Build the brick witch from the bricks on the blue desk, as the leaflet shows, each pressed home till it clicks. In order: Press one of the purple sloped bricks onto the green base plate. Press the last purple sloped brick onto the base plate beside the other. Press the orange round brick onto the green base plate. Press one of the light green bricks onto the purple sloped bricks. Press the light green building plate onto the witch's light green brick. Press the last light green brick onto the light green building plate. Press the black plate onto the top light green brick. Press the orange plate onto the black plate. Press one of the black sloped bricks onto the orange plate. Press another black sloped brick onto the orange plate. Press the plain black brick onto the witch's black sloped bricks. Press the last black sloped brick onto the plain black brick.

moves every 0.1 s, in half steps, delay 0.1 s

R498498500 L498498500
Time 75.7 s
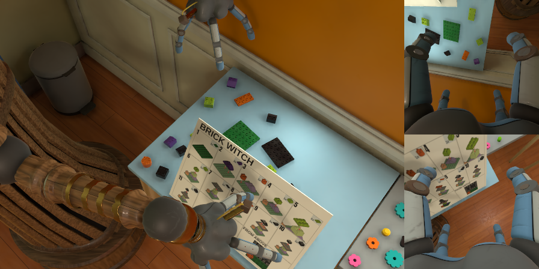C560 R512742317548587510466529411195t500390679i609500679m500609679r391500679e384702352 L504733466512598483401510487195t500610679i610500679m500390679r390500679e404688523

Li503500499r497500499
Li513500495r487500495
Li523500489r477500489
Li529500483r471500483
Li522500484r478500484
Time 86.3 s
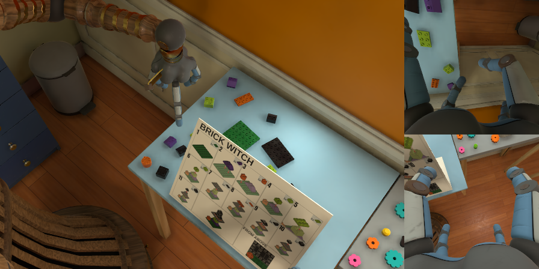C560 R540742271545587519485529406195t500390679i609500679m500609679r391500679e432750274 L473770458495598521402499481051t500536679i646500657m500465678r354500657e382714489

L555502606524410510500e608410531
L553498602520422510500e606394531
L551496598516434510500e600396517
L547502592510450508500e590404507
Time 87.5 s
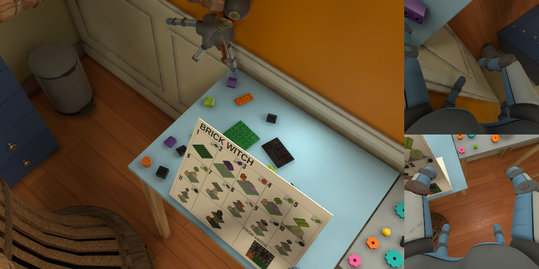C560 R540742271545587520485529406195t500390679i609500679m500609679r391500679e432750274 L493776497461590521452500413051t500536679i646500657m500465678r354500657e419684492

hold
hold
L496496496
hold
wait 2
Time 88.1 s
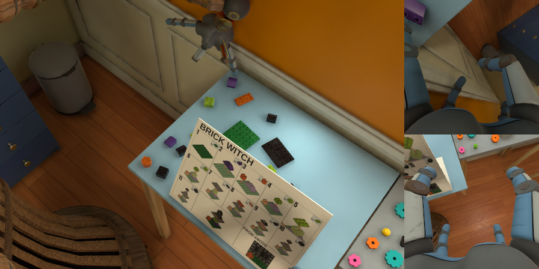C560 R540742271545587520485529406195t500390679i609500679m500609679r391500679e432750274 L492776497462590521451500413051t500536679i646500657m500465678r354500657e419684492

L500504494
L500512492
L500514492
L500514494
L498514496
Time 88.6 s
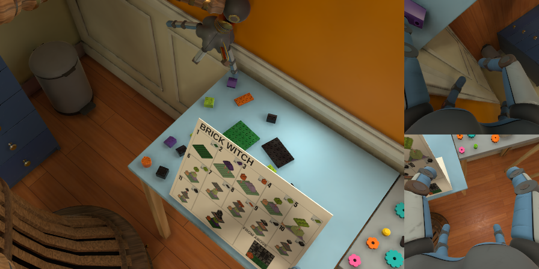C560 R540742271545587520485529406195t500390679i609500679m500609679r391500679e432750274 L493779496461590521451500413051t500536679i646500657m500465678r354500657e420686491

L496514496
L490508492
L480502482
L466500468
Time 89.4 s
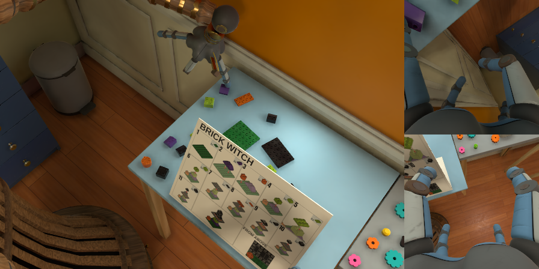C560 R540742271545587520485529406195t500390679i609500679m500609679r391500679e432750274 L483781485463590521451501413051t500536679i647500656m500465678r354500657e410690495

L474498476i499500501e500492504
L486492488e510480504
L494486496i498500502e514476504
L498482498i499500501e514482502
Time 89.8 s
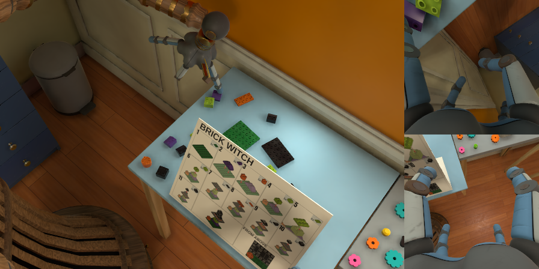C560 R540742271545587520485529406195t500390679i609500679m500609679r391500679e432750274 L478780481463590521451500413051t500536679i646500657m500465678r354500657e409686496

L502480496
L514478488
L528478482500504500500
L538484474498516496500
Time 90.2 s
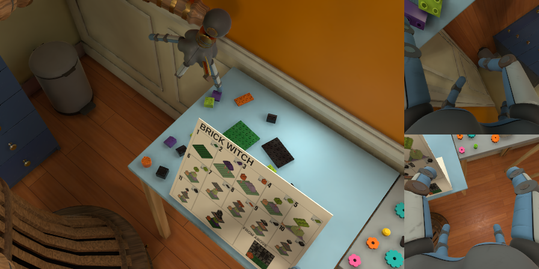C560 R540742271545587520485529406195t500390679i609500679m500609679r391500679e432750274 L479777480462590521451500413051t500536679i646500658m500465678r354500657e410685497

L544490468494534490500
L544494466488556486500e510482502
L542496466482574482500e488490510
L542498470476584482500e474498514
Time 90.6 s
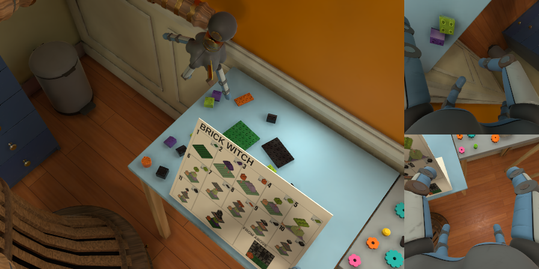C560 R540742271545587520485529406195t500390679i609500679m500609679r391500679e432750274 L489775474473593525431499428051t500536679i646500658m500465678r354500657e414682496

L542500470474588486500e476496512
L542504472472584490500e486494508
L542510474472580494500e496498502
L534524480476570498500e504508496
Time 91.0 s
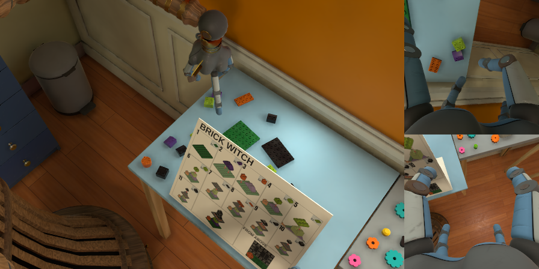C560 R540742271545587520485529406195t500390679i609500679m500609679r391500679e432750274 L500775467497599515401499484051t500536679i646500658m500465678r354500657e410680498

L522538488480556500500e510516490
L510546494488536500500
L502544498494516500500
L498536496
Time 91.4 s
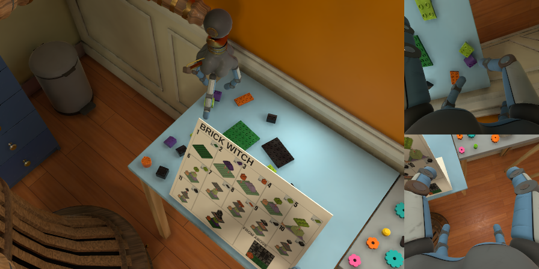C560 R540742271545587520485529406195t500390679i609500679m500609679r391500679e432750274 L506785464500600501404500529051t500536679i646500658m500465678r354500657e411684496

L498522498500500498500
hold
hold
L498498498
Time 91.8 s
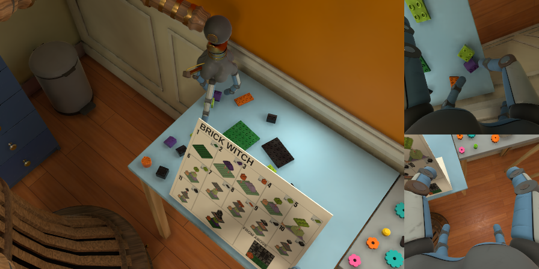C560 R540742271545587520485529406195t500390679i609500679m500609679r391500679e432750274 L506789464500600500404500529051t500536679i646500658m500465678r354500657e411686495

hold
L498500498t500498500m500501500
L498506498500502500500t500495500m500504500
L498516496t500495500
L500522496500502500500t500495500m500504500
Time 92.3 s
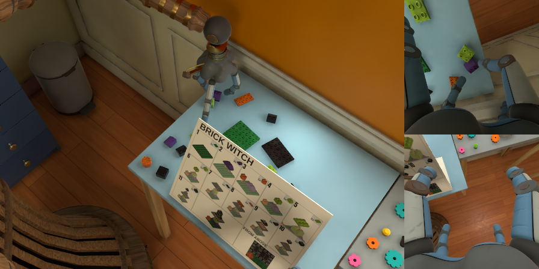C560 R540742271545587520485529406195t500390679i609500679m500609679r391500679e432750274 L506790464500600500405500530048t500534679i646500658m500466678r354500657e411687495

L500522498t500495500m500504500
L498516498t500495500m500504500
L498508498t500495500m500504500
Lt500495500m500504500
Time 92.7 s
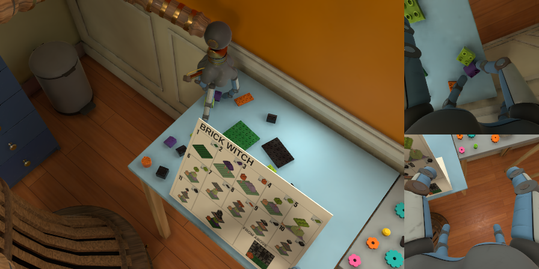C560 R540742271545587520485529406195t500390679i609500679m500609679r391500679e432750274 L506795463500600500405500531036t500527679i646500658m500471679r354500657e412690494

L498498498t500495500m500504500
Lt500495500m500504500
Lt500497498m500505498
L498486498t500488492i497500502m500519489r505500504e512490500
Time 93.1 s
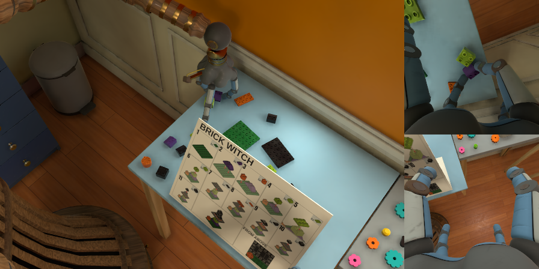C560 R540742271545587520485529406195t500390679i609500679m500609679r391500679e432750274 L506795463500600500405500531028t500522680i646500658m500474679r354500657e412690494

L498470498t500478486i494500505m500532479r507500506
L502440494500490500500t500475484i492500506m500536476r508500506
L506416488500478500500i492500506m500535477r508500506
L524424456500462500500i492500506r508500506e534478492
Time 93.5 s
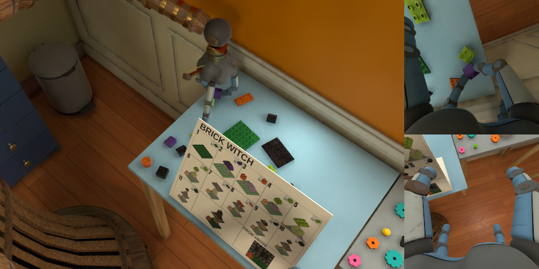C560 R540742271545587520485529406195t500390679i609500679m500609679r391500679e432750274 L506786463500600500403500525025t500520678i639500664m500476678r362500664e411685496

L547452416500444500500i492500505r508500505e568498465
L561478391500432502500i492500505r508500505e584516445
L563494385500428502500i492500505r508500505e587526433
L563500385500428500500i492500505r508500505e583528425
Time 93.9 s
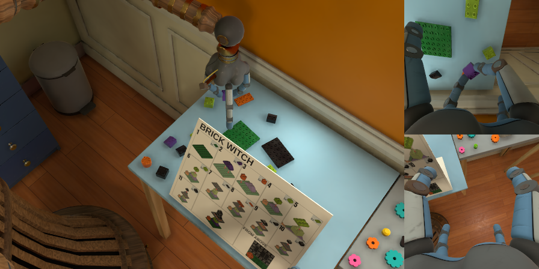C560 R540742271545587519485529406195t500390679i609500679m500609679r391500679e432750274 L515777448500600500401500489025t500520678i630500670m500476678r370500670e422685490

L561504387502430498500i491500505r509500505e579528419
L547528412502444498500i492500504r508500504e561532425
L529558442500462498500e537538440
L514560474498480496500i496500502r504500502
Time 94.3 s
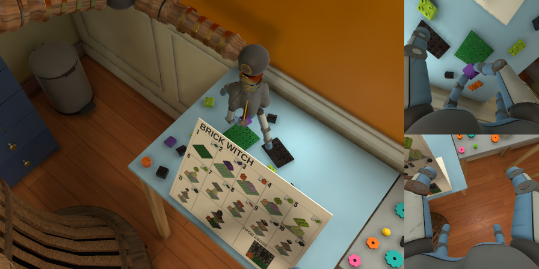C560 R540742271545587520485529406195t500390679i609500679m500609679r391500679e432750274 L528780424499600501419499442025t500520678i620500675m500476678r381500675e439691474

L502544494
L496524502500500498500
hold
hold
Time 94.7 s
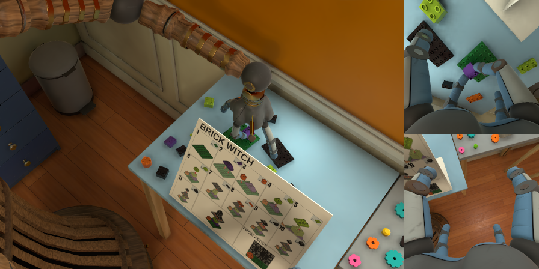C560 R540742271545587520485529406195t500390679i609500679m500609679r391500679e432750274 L530790421499600500425500434025t500520678i616500677m500476678r384500677e440697468

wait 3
L498498502
hold
L498498502
hold
hold
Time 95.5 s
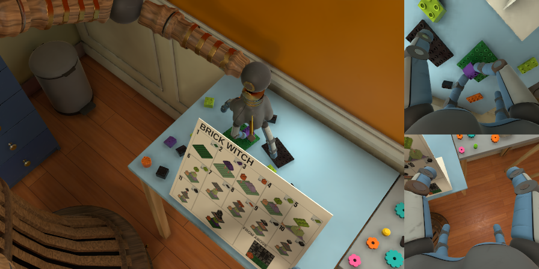C560 R540742271545587520485529406195t500390679i609500679m500609679r391500679e432750274 L530790421500600500424500435025t500520678i616500677m500476678r384500677e440697469

L494506496500502500500
L492512494500504500500
L492512496
L496506498
L498504498
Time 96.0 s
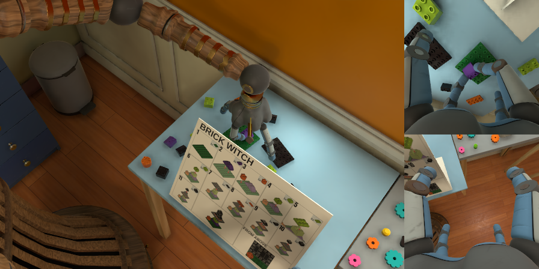C560 R540742271545587520485529406195t500390679i609500679m500609679r391500679e432750274 L529793421500600500423500436025t500520678i616500677m500476678r384500677e439698468

L498506500
L498508500
L498510500
L498516500
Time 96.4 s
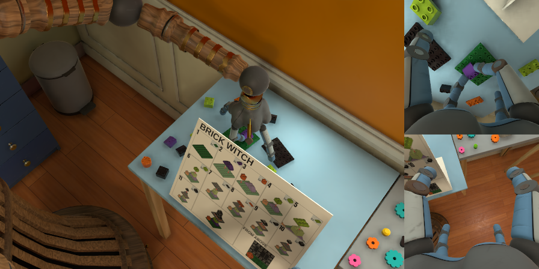C560 R540742271545587520485529406195t500390679i609500679m500609679r391500679e432750274 L529793420500600500423500436024t500520678i616500677m500476677r384500677e439699468

L498520500
hold
hold
L498506500e506496496
